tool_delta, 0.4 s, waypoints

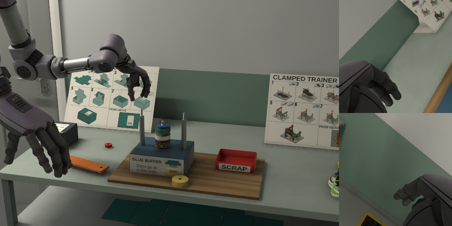R -250 373 797, 0 100 0, 97 0 -25, 96, tips 15 -12 123, 26 105 124, 5 106 125, -16 106 122, -40 102 103. L -116 506 1645, 1 100 0, -64 0 -77, 46, tips 15 -17 124, 23 -77 125, 5 -77 125, -11 -40 66, -27 -38 59. Base. Camera 763, 0 33 94, 100 0 0

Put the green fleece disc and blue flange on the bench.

R500500500500500500500 L597504496500499493499t500499500i500500500m500500500r500500500l500500500 B500500500
